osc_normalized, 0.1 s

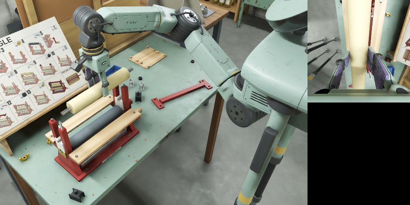R 636 288 294, 0 -1 -100, 100 0 0, 44. Base. Camera -6 750 928, 48 -56 -67, -76 -66 0

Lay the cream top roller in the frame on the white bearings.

[0.036, 0.050, -0.020, 0.000, 0.000, 0.000, 0.43, 0.000, 0.000, 0.000]
